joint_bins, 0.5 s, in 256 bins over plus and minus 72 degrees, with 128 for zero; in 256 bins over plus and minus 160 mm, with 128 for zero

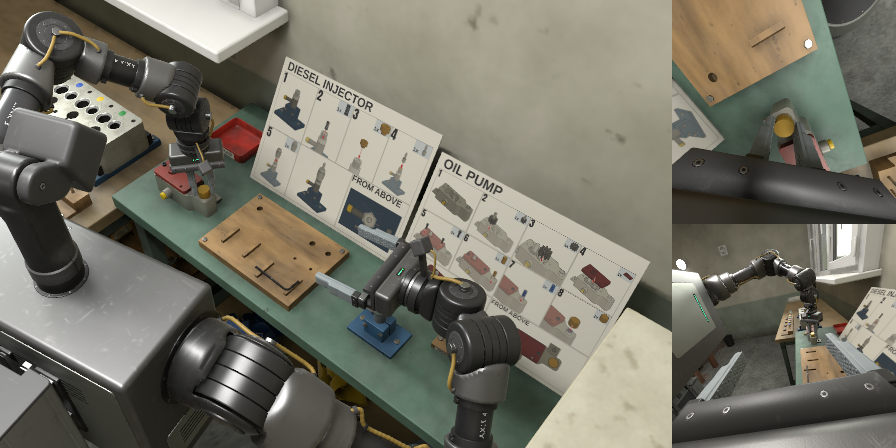R joints 15 48 19 131 -66 38 -108, 381 -235 295, 11 99 -7, 99 -11 2, 110. L joints 107 21 -129 92 -57 15 -162, 566 220 74, 0 0 -100, -62 79 0, 27. Torso joints 748. Camera -276 -589 1191, 59 33 -74, 48 -88 -1

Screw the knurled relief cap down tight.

128 128 128 128 128 128 128 255 128 128 128 128 128 128 128 97 128
